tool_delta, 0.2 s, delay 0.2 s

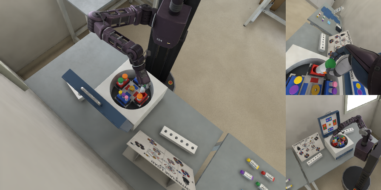R 91 867 430, 2 100 1, 50 0 -87, 27, tips 13 18 105, 20 57 106, 5 58 105, -9 35 47, -18 36 43. Base. Camera 1932, 9 92 38, 100 -10 0

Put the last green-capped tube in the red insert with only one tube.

R503509516499500499485t502518495i499491498m500492497r500500500l500500500 B500500500
